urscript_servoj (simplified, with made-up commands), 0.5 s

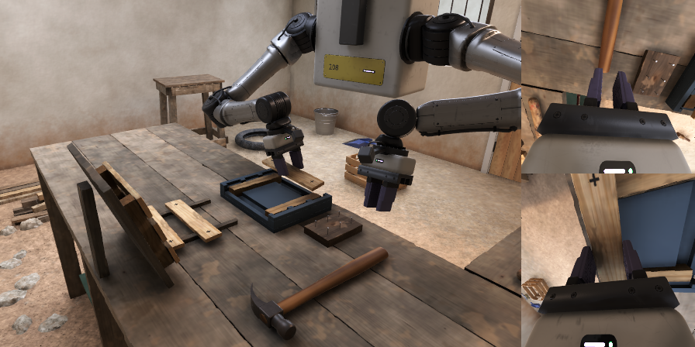R joints 46 26 -72 121 -120 88 3, 342 -3 90, -8 32 -95, 98 -13 -13, 44. L joints 69 69 -90 130 -129 75 61, 423 315 129, 33 8 -94, -10 -99 -12, 20. Torso joints 384. Base. Camera 1063 655 493, -62 -67 -40, -73 68 -1
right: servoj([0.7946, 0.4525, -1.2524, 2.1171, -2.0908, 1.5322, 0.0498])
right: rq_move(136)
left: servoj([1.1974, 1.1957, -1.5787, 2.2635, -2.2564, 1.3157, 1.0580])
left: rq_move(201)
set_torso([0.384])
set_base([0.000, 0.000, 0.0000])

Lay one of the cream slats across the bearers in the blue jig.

right: servoj([0.7782, 0.4545, -1.2614, 2.1092, -2.1019, 1.5192, 0.0444])
right: rq_move(162)
left: servoj([1.1967, 1.1960, -1.5790, 2.2644, -2.2572, 1.3155, 1.0588])
